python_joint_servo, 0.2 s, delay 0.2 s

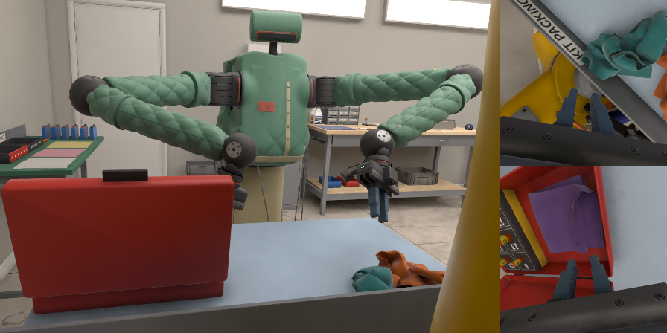R joints 88 53 -101 108 -110 93 57, 755 -340 139, 7 -34 -94, 1 94 -34, 22. L joints 100 35 -115 106 43 -44 -60, 882 43 208, 67 -29 -68, -17 84 -52, 22. Torso joints 756. Base. Camera 1623 -450 504, -95 23 -22, 22 97 4
right.servo_j([1.537, 0.922, -1.766, 1.890, -1.922, 1.619, 1.001])
right.gripper.move(0.022)
left.servo_j([1.744, 0.617, -2.005, 1.859, 0.751, -0.770, -1.048])
left.gripper.move(0.022)
torso.move(0.756)
base.move(0.000, 0.000, 0.000)

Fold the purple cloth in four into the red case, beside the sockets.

right.servo_j([1.537, 0.923, -1.766, 1.889, -1.922, 1.618, 1.001])
left.servo_j([1.730, 0.705, -1.991, 1.830, 1.085, -0.966, -1.206])
